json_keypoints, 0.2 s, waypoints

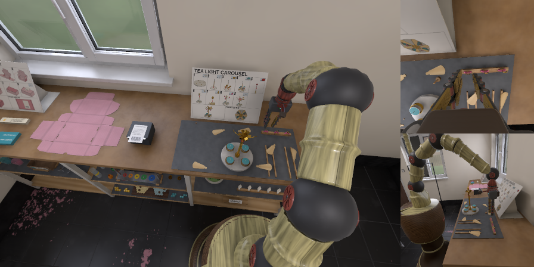R 658 -180 96, 0 1 -100, -11 -99 -1, 28. Base. Camera 52 190 865, 57 1 -82, 2 -100 0
{"arm": {"points": [658.0, -181.5, 216.3, 660.6, -156.4, 96.5, 655.4, -204.5, 96.1]}, "base": [0.0, 0.0, 0.000]}

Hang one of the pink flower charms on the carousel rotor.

{"arm": {"points": [659.4, -182.4, 199.5, 662.1, -158.1, 79.5, 658.1, -206.4, 79.5]}, "base": [0.1, -0.1, 0.000]}
